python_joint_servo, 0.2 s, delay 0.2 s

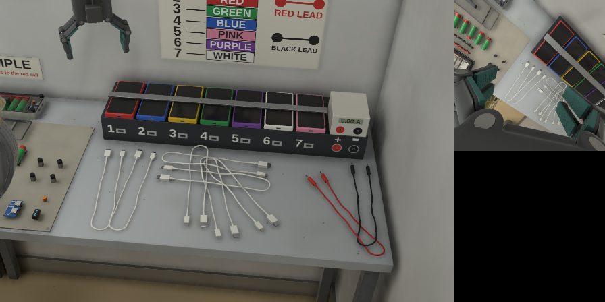R joints 152 0 -29 120 23 -37 -45, 579 -453 300, 0 0 -100, 0 -100 0, 112. Torso joints 724. Base. Camera -602 -369 974, 73 -25 -64, -30 -95 3
arm.servo_j([2.647, -0.001, -0.513, 2.095, 0.399, -0.647, -0.784])
arm.gripper.move(0.112)
torso.move(0.724)
base.move(0.000, 0.000, 0.000)

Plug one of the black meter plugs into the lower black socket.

arm.servo_j([2.648, -0.001, -0.513, 2.096, 0.399, -0.647, -0.784])
base.move(0.000, 0.000, -0.244)
